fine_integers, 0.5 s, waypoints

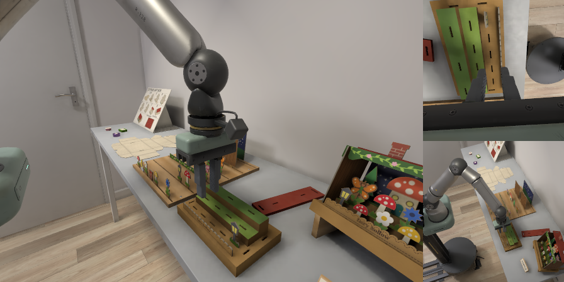R 458 -300 101, 0 0 -100, -100 0 0, 22. Base. Camera 251 -586 315, 58 76 -30, 80 -61 -1
45829,-29973,10069,-22233,22170,-22,2225,0,0,0

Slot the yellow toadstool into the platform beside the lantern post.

44278,-10429,9104,-22235,22175,17,2225,-14,2,-1
